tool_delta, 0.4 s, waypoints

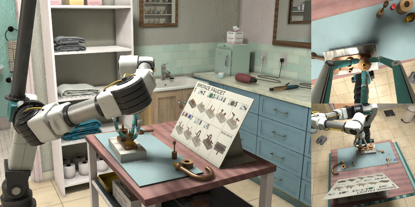R -109 479 1359, 0 100 0, -31 0 -95, 35, tips 0 -20 199, 22 13 199, -21 15 198. Base. Camera 581, 0 25 97, 100 1 0

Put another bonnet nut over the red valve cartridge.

R504502501500500607485t500516495i460489484m538483484 B500500500
